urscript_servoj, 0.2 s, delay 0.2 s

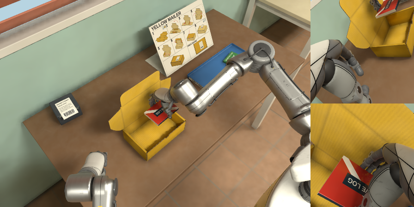R joints 96 45 -83 114 62 -81 95, 657 -21 958, -1 0 -100, 100 -3 -1, 84, tips 10 -2 134, 25 98 136, 7 99 135, -11 99 131. L joints 39 77 -18 116 95 -65 -4, 607 334 972, 9 -10 -99, -66 73 -14, 10, tips 17 -32 122, 18 -70 124, 7 -47 80, -11 -43 71. Torso joints 591. Base. Camera 187 486 1901, 43 -43 -79, -71 -70 0
servoj([1.6715, 0.7790, -1.4571, 1.9827, 1.0823, -1.4081, 1.6665]) # right
rq_move(48) # right
set_thumb([0.010, -0.002, 0.134]) # right
set_index([0.025, 0.098, 0.136]) # right
set_middle([0.007, 0.099, 0.135]) # right
set_ring([-0.011, 0.099, 0.131]) # right
servoj([0.6834, 1.3519, -0.3213, 2.0299, 1.6654, -1.1312, -0.0697]) # left
rq_move(230) # left
set_thumb([0.017, -0.032, 0.122]) # left
set_index([0.018, -0.070, 0.124]) # left
set_middle([0.007, -0.047, 0.080]) # left
set_ring([-0.011, -0.043, 0.071]) # left
set_torso([0.591])
set_base([0.000, 0.000, 0.0000])

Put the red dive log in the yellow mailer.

servoj([1.5953, 0.6549, -1.5104, 1.9122, 0.9615, -1.3951, 1.7458]) # right
rq_move(85) # right
set_thumb([0.010, 0.030, 0.134]) # right
set_index([0.024, 0.081, 0.135]) # right
set_middle([0.006, 0.090, 0.134]) # right
set_ring([-0.010, 0.094, 0.131]) # right
servoj([0.6834, 1.3521, -0.3208, 2.0322, 1.6648, -1.1304, -0.0675]) # left
rq_move(231) # left
set_base([0.000, 0.000, 0.0004])
